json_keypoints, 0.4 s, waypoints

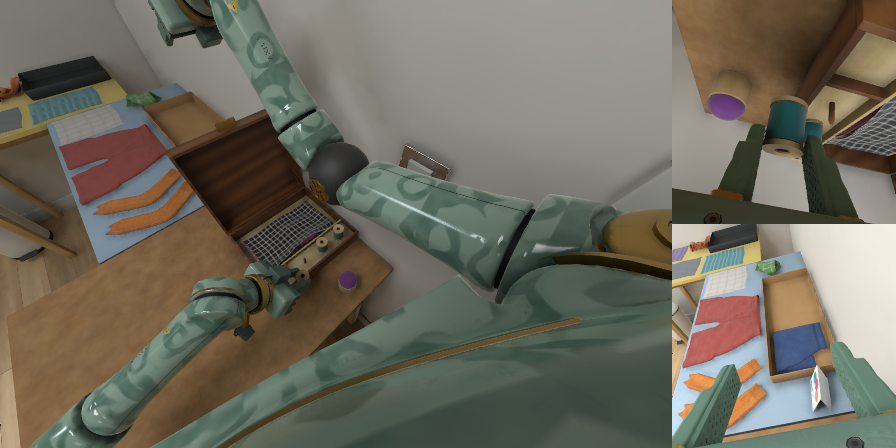R 715 -26 477, 84 25 -48, 28 -96 0, 73. L 327 -44 110, 24 -63 -74, 94 35 0, 31. Base. Camera 112 -32 620, 51 -25 -82, -45 -89 0
{"right": {"points": [614.0, -55.5, 534.4, 702.2, 18.8, 477.3, 728.4, -70.2, 477.4]}, "left": {"points": [298.5, 31.6, 198.8, 351.0, -35.0, 110.1, 303.1, -52.9, 110.0]}, "base": [0.0, 0.0, 0.000]}

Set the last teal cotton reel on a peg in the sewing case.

{"right": {"points": [614.3, -55.9, 534.2, 702.4, 18.5, 477.2, 728.7, -70.5, 477.3]}, "left": {"points": [332.2, 12.4, 196.3, 389.3, -49.6, 107.5, 345.3, -70.9, 107.5]}}
